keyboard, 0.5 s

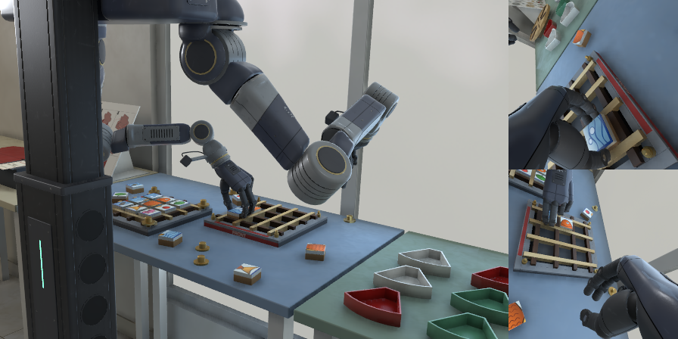R 217 318 1251, 0 100 0, -40 0 92, 18, tips 15 30 124, 24 64 126, 7 64 125, -10 40 66, -22 39 60. L -34 446 1398, 12 97 20, -78 -3 62, 41, tips 15 -18 125, 24 -73 125, 6 -73 125, -10 -43 56, -22 -42 51. Base. Camera 491, 1 23 97, 100 -2 0

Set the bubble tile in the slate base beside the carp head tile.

L> d1 r28 w5 k3 q4 j1 z9 thumb 0 10 0 index 0 -7 0 middle 0 -8 0
